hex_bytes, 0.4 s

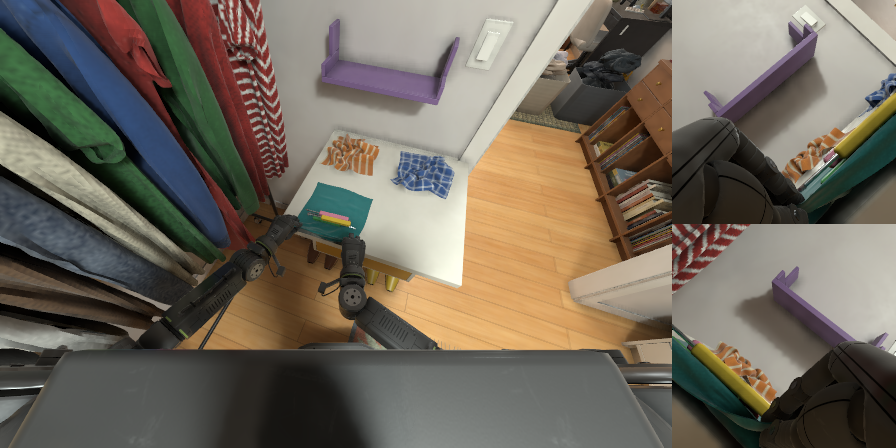R 47 608 327, 3 69 73, 4 -73 69, 0, tips 13 34 106, 19 44 106, 4 42 106, -11 38 102, -23 40 92. L -108 608 384, 39 69 61, -37 72 -58, 0, tips 12 -31 105, 16 -41 105, 3 -39 106, -11 -38 102, -24 -39 92. Base. Head 0 57. Camera 1457, 2 84 54, 100 -2 0

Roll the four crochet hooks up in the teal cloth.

7D08ED80597680A80CFFF8008008008008008008008008008008008008008008007D370D7FE6AC7F8802FFF800800800800800800800800800800800800800800800800800800800800
